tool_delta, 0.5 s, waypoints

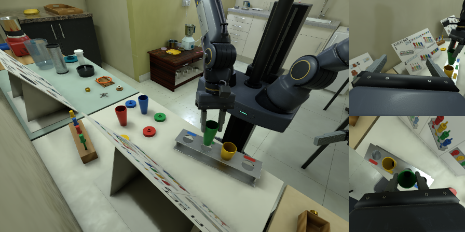R 143 380 401, 3 95 -30, -100 0 -9, 46. L 360 250 204, -98 7 -20, -17 35 92, 110. Base. Camera 1329, 3 64 77, 100 -5 0

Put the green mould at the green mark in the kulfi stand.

R501499501499500499490 L500500500500500500500 B500500500
